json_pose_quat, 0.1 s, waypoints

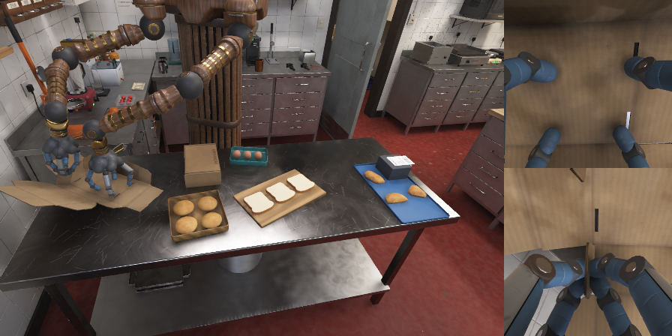R 757 -365 957, 15 -14 -98, 81 58 4, 3, tips 0 -11 178, 12 1 178, 1 12 178, -10 -1 178. L 718 -161 900, 0 0 -100, -56 83 0, 109, tips 0 66 178, 59 0 177, 0 -63 177, -59 0 177. Base. Camera 1481 673 1723, -78 -19 -59, -26 96 4
{"right": {"position": [0.757, -0.365, 0.957], "rotation": [0.099, 0.457, 0.883, -0.030], "gripper": 0.003, "thumb": [0.000, -0.011, 0.178], "index": [0.012, 0.001, 0.178], "middle": [0.001, 0.012, 0.178], "ring": [-0.010, -0.001, 0.178]}, "left": {"position": [0.718, -0.161, 0.900], "rotation": [0.000, 0.293, -0.956, -0.002], "gripper": 0.109, "thumb": [0.000, 0.066, 0.178], "index": [0.059, 0.000, 0.177], "middle": [0.000, -0.063, 0.177], "ring": [-0.059, 0.000, 0.177]}, "base": [0.000, 0.000, 0.000]}

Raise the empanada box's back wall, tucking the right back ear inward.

{"right": {"position": [0.757, -0.365, 0.956], "rotation": [0.099, 0.458, 0.883, -0.032], "gripper": 0.000, "thumb": [0.000, 0.011, 0.163], "index": [-0.020, 0.000, 0.154], "middle": [0.000, -0.020, 0.155], "ring": [0.022, 0.000, 0.153]}, "left": {"position": [0.715, -0.159, 0.879], "rotation": [0.002, 0.293, -0.956, 0.000], "gripper": 0.107, "thumb": [0.000, 0.064, 0.179], "index": [0.063, 0.000, 0.179], "middle": [0.000, -0.063, 0.179], "ring": [-0.064, 0.000, 0.179]}}
